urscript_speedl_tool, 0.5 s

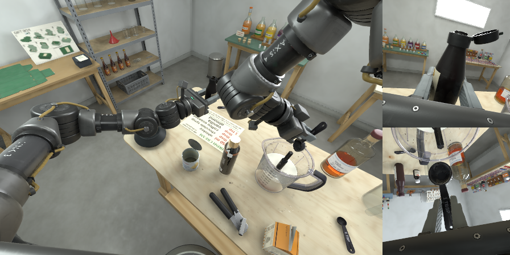R 338 370 301, 84 54 -6, 8 0 100, 17. L 90 393 525, 81 0 59, 59 1 -81, 40. Base. Head 5 49. Camera 693, 0 75 66, 100 0 0

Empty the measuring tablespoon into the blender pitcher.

speedl(in_tool([-0.011, 0.000, 0.055, 0.01, 0.96, 0.00]), a=5) # right
rq_move(225) # right
speedl(in_tool([0.000, 0.000, 0.000, 0.00, 0.00, 0.00]), a=5) # left
rq_move(179) # left
set_base([0.000, 0.000, 0.000])
set_head([0.00, 0.00])
